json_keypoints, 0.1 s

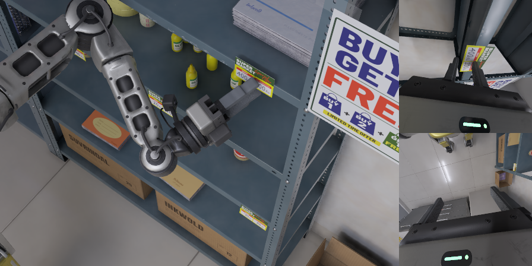R 277 32 1388, 0 0 -100, 0 100 0, 110. L 390 590 1215, 33 91 26, 0 -28 96, 32. Camera 702 21 2221, -29 38 -88, 80 60 0
{"right": {"points": [277.2, 31.1, 1507.7, 277.3, -33.5, 1387.5, 277.3, 96.5, 1388.0]}, "left": {"points": [350.8, 481.4, 1183.7, 390.1, 583.2, 1239.9, 390.2, 597.5, 1190.0]}}

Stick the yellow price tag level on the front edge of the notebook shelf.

{"right": {"points": [277.3, 33.5, 1507.7, 277.4, -31.4, 1387.6, 277.4, 98.6, 1387.8]}, "left": {"points": [352.2, 496.5, 1170.1, 390.7, 590.6, 1238.3, 390.5, 610.4, 1193.5]}}
